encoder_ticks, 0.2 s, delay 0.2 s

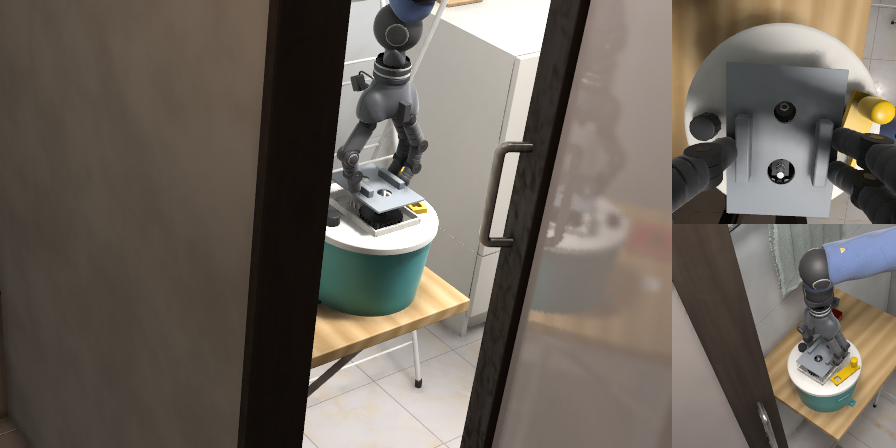R joints 118 41 -123 103 -72 17 -42, 778 -293 219, 0 -1 -100, -98 -19 0, 75, tips 0 -49 176, 15 48 178, -15 48 178. Torso joints 633. Base. Camera 1647 1128 1083, -42 -75 -50, -89 44 10
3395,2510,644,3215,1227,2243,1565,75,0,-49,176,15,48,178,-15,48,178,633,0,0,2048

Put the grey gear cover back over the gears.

3388,2508,643,3212,1230,2240,1563,60,0,-34,174,15,34,176,-15,36,176,633,0,0,2048
